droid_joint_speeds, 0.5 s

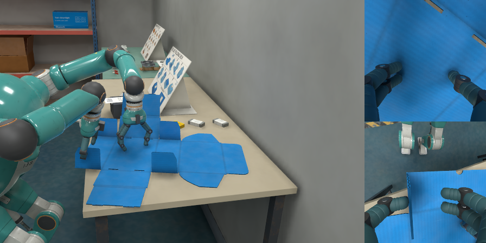R joints 126 76 -72 122 -56 82 164, 381 -104 64, -23 25 -94, -1 96 26, 44, tips 0 -32 130, 12 29 130, -12 30 130. L joints 142 51 -97 96 -69 78 100, 518 44 19, -1 -1 -100, 87 50 -1, 73, tips 0 45 145, 12 -44 146, -12 -45 146. Torso joints 278. Base. Camera 725 -1102 591, -2 93 -38, 100 4 3

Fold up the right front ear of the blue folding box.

[0.12, -0.47, -0.33, -0.12, -0.22, -0.17, 0.27, 0.67, 0.000, 0.002, 0.001, 0.000, 0.000, 0.000, 0.000, 0.000, 0.000, 0.00, 0.00, 0.00, 0.00, 0.00, 0.00, 0.00, 0.39, 0.000, 0.000, 0.000, 0.000, 0.000, 0.000, 0.000, 0.002, 0.001, 0.001, 0.000, 0.000, 0.000]
